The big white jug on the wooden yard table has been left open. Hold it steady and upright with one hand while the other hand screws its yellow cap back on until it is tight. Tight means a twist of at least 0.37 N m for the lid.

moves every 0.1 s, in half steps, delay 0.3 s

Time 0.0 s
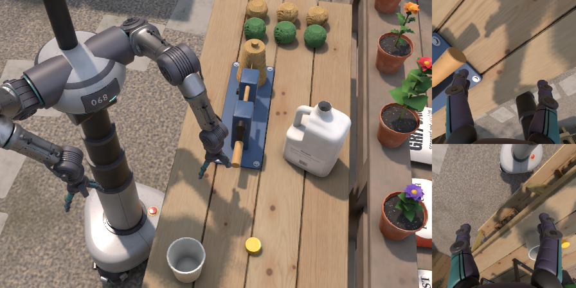C555 R419785401500600500577500564083t500450596i508549597m492549597e378706408 L503817444500600500423500436083t500550596i508451597m492451597e481727464

hold
L500498500
R500504500
R500508500e500508500 Le499502502
R500510500e498514501 Le497502503
R500514500e498516501 Le495502504
R500518500e500518500 Le495504504
R499522502e498522501 Le493504506
R499524502e498526501 Le492506507
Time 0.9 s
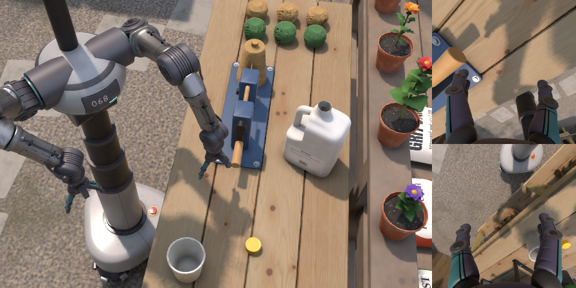C555 R419787401500600500577500564083t500450596i508549597m492549597e378708408 L503816444500600500423500436083t500550596i508451597m492451597e480727465

R500526500e498528501 Le490506507
R500530500e500532500 Le490508509
R500534500e500534500 Le490508509
R500536500e500536500 Le488510510
R500538500e500538500 Le486512510
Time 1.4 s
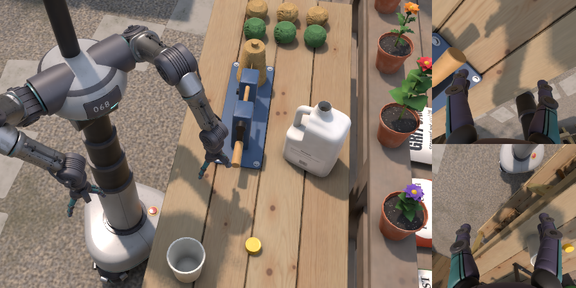C555 R419794401500600500577500564083t500450596i508549597m492549597e378716408 L503816444500600500423500437083t500550596i508451597m492451597e478729467

R500540500e500540500 Le487514512
R500540500e500540500 Le487514512
R500542500e502540499 Le487516512
R500544500e502540499 L500498500e487516512
R499544502e502540499 Le485518513
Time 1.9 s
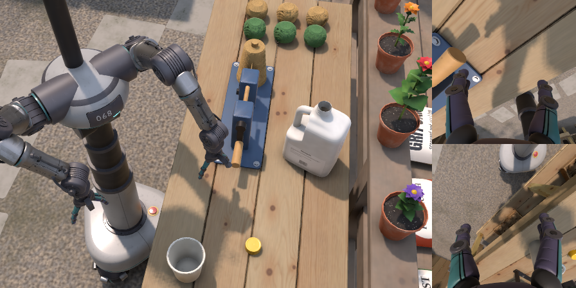C555 R419805401500600500577500564083t500450596i508549597m492549597e378727408 L503816444500600500423500437083t500550596i508451597m492451597e475733469

R499544502e502542499 Le485520513
R500544500e502542499 Le485520513
R500540500e502542499 Le487522512
R500538500e500540500 Le487522512
R500538500e498540501 Le487524512
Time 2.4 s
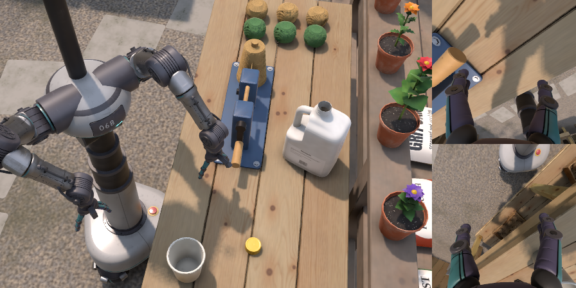C555 R419817401500600500577500564083t500450596i508549597m492549597e379738408 L503816444500600500423500437083t500550596i508451597m492451597e471738473

R500538500e498540501 Le488524514
R500538500e498540501 Le489526514
R500536500e498540501 Le489526512
R500534500e496538501 Le489528512
R501532502e495538504 L498500501e491528511
